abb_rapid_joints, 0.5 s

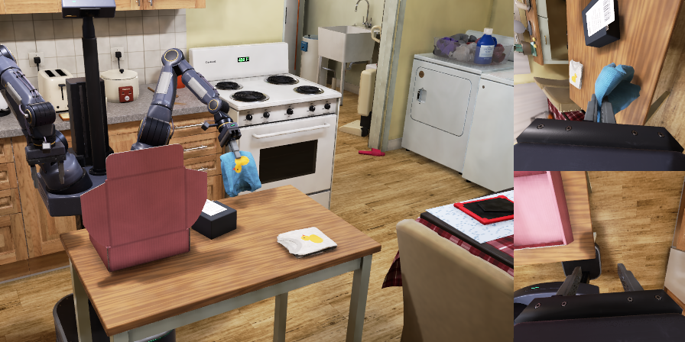R joints -37 -1 -31 115 -22 70 14, 339 -251 221, 0 0 -100, 0 -100 0, 67. L joints -23 -36 -62 131 -24 22 -128, 316 437 185, 73 0 -68, -68 1 -73, 6. Torso joints 536. Base. Camera 2041 -494 943, -79 47 -38, 50 87 3
T_ROB_R: MoveAbsJ [-36.6,-1.0,-31.2,114.7,-22.0,69.6,14.0], vmax, fine, tool0;
T_ROB_R: g_MoveTo 66.5;
T_ROB_L: MoveAbsJ [-22.9,-35.8,-61.6,130.7,-24.1,21.7,-127.8], vmax, fine, tool0;
T_ROB_L: g_MoveTo 5.9;
Set_torso [536.2];
Set_base [0.0,0.0,0.0];

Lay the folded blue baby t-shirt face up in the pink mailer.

T_ROB_L: MoveAbsJ [-8.7,-33.5,-34.5,131.9,-21.6,30.1,-114.0], vmax, fine, tool0;
T_ROB_L: g_MoveTo 6.3;
